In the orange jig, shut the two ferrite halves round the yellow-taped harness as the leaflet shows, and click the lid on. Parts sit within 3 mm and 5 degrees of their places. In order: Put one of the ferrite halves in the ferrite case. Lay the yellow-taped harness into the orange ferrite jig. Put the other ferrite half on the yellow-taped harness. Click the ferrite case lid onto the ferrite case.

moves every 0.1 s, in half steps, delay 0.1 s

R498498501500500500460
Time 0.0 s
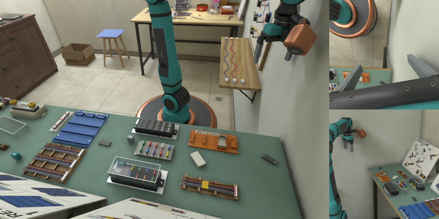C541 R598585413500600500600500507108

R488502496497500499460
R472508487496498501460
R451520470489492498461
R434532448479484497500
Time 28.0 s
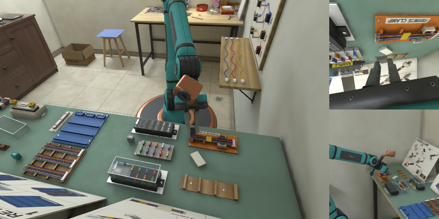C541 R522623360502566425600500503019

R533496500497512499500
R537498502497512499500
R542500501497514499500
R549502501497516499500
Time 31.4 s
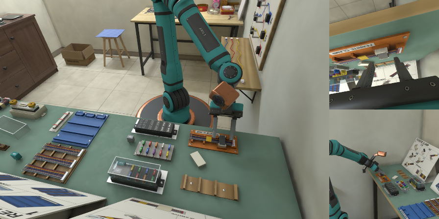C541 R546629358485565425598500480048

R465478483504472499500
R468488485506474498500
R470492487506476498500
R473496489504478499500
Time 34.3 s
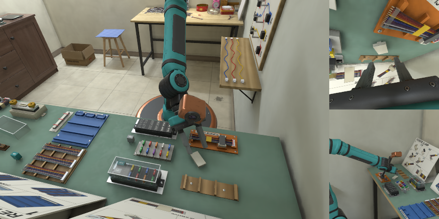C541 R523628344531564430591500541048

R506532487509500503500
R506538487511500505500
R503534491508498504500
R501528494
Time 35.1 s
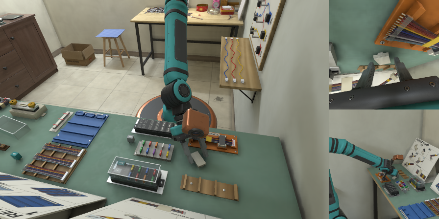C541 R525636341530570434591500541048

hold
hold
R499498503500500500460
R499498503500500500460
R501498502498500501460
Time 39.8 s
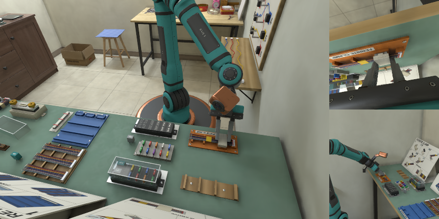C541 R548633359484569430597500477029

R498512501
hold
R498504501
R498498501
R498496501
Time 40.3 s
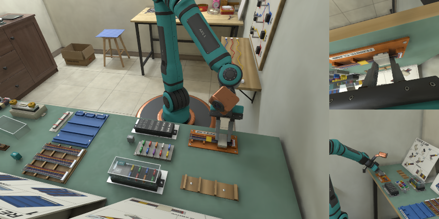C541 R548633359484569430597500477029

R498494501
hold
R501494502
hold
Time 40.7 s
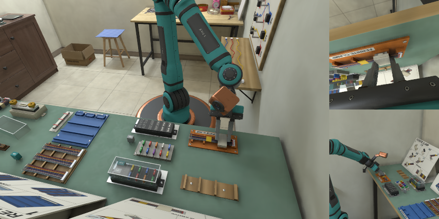C541 R548633359484570430597500477029

hold
hold
R498498501
R498502501
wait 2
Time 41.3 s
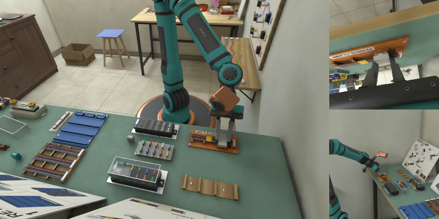C541 R548633359484570430597500477029

hold
R499500503500500500526
hold
hold
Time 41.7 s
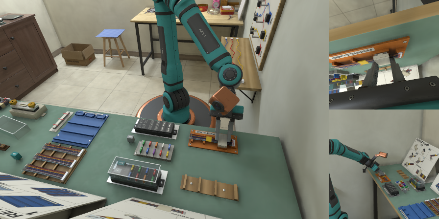C541 R548634359483570430597500477040

hold
R501496502
R501484502
R501468504
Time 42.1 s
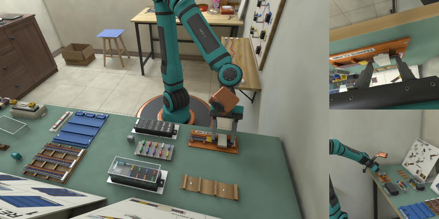C541 R548633359484570430597500477055

R502442513
R505424526
R509416542
R512418554
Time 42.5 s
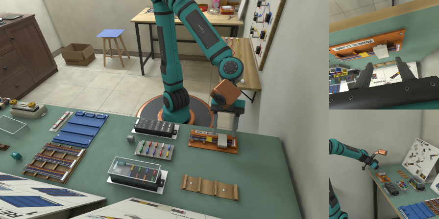C541 R548624361484570430597500477055

R512434554
R509450547
R507470529
R504482517
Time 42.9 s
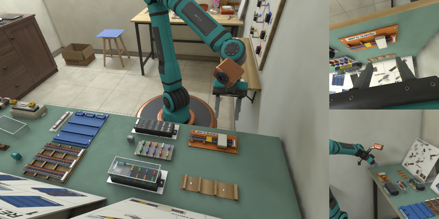C541 R550613370484569430597500477055

hold
R501496504
hold
hold
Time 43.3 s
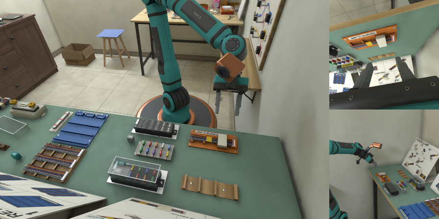C541 R551612371483570430597500477055

hold
hold
hold
hold
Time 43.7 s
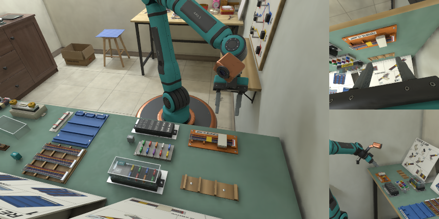C541 R551612371483570430597500477055

hold
hold
hold
hold
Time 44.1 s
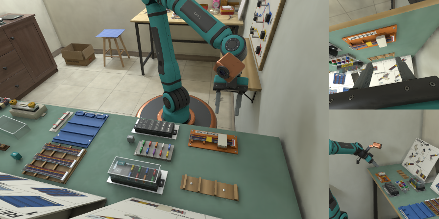C541 R551612371483570430597500477055

done
